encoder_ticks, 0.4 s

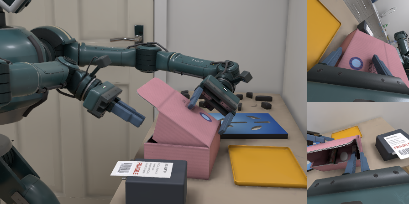R joints 99 39 -97 137 -146 88 96, 462 -91 126, 86 8 -50, 10 -99 1, 14. L joints 86 28 -90 51 -24 73 -43, 594 65 103, -10 -92 -39, -75 -19 64, 92. Torso joints 248. Base. Camera 810 -1018 411, -31 92 -24, 95 32 0
3177,2487,941,3603,385,3054,3138,14,3028,2365,1023,2631,1772,2877,1560,92,248,0,0,2048

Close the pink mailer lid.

3180,2541,1009,3578,561,2926,3054,7,3028,2365,1022,2632,1770,2876,1558,92,248,0,0,2048
